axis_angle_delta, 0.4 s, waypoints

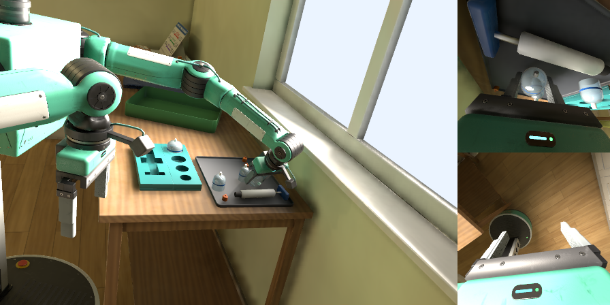R 421 -397 241, 0 0 -100, 0 -100 0, 110. L 718 246 30, -32 45 -83, -81 -59 0, 49. Base. Camera 652 -928 633, -3 91 -41, 98 11 18

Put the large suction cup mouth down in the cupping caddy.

right position: 0.0 0.0 0.0; rotation: -0.71 -0.70 0.08 0.1
left position: -0.3 0.3 6.7; rotation: -0.78 -0.61 -0.10 0.4; gripper: 4.5
base: 0.0 0.0 0.0
